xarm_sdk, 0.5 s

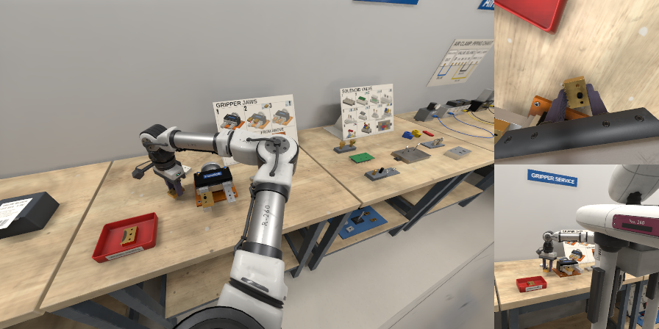R 756 49 924, 0 1 -100, 82 58 0, 37. Base. Camera 250 -34 1385, 73 -31 -61, -39 -92 0
arm.set_servo_cartesian([755.6, 48.8, 923.6, 179.8, -0.4, 125.1])
arm.set_gripper_position(283)
base.move(0.0, 0.0, 0.0)

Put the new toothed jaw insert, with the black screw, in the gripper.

arm.set_servo_cartesian([743.9, 32.1, 1010.8, 179.8, -0.3, 147.5])
arm.set_gripper_position(206)
base.move(-0.1, 0.1, 0.0)
